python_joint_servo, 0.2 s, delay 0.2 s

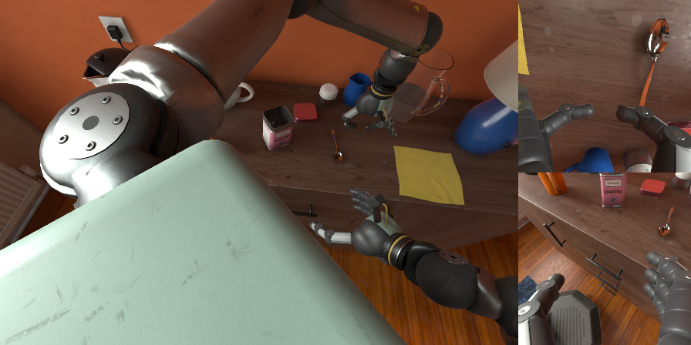R joints 41 34 -63 129 -55 -26 157, 372 114 108, 8 76 -65, 99 -11 0, 106, tips 0 -63 145, 23 61 147, 0 61 147, -23 61 147. L joints 99 27 -122 70 -65 16 92, 657 269 53, 0 0 -100, -74 67 -1, 25, tips 0 23 129, 23 -99 132, 0 -20 131, -23 -99 132. Torso joints 720. Camera 118 76 634, 29 39 -87, 80 -60 -1
right.servo_j([0.717, 0.591, -1.100, 2.249, -0.957, -0.457, 2.746])
right.gripper.move(0.106)
right.move_thumb(0.000, -0.063, 0.145)
right.move_index(0.023, 0.061, 0.147)
right.move_middle(0.000, 0.061, 0.147)
right.move_ring(-0.023, 0.061, 0.147)
left.servo_j([1.731, 0.471, -2.134, 1.219, -1.143, 0.273, 1.609])
left.gripper.move(0.025)
left.move_thumb(0.000, 0.023, 0.129)
left.move_index(0.023, -0.099, 0.132)
left.move_middle(0.000, -0.020, 0.131)
left.move_ring(-0.023, -0.099, 0.132)
torso.move(0.720)

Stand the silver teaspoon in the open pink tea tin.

right.servo_j([0.717, 0.592, -1.099, 2.249, -0.957, -0.455, 2.745])
right.gripper.move(0.107)
left.servo_j([1.754, 0.612, -2.124, 1.371, -1.155, 0.206, 1.650])
left.move_thumb(0.000, 0.022, 0.128)
left.move_index(0.023, -0.104, 0.128)
left.move_ring(-0.023, -0.104, 0.128)
